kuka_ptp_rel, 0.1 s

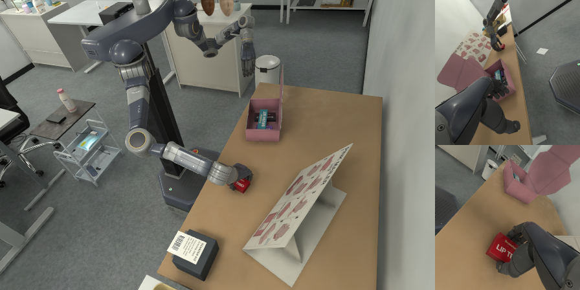R joints 53 63 -88 50 106 -72 -92, 522 -305 795, 0 0 -100, 16 99 0, 49, tips 16 14 125, 21 78 125, 4 78 125, -13 77 122, -27 76 109. L joints 89 45 -66 111 85 -104 -56, 342 290 953, 0 0 -100, -34 94 0, 68, tips 15 -5 125, 20 -88 125, 4 -88 125, -12 -88 121, -27 -90 109. Torso joints 590. Base. Camera 819 -859 1694, -38 58 -72, 90 42 -13

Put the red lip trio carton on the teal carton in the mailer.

R: GRIP(33.8)
L: GRIP(67.8)
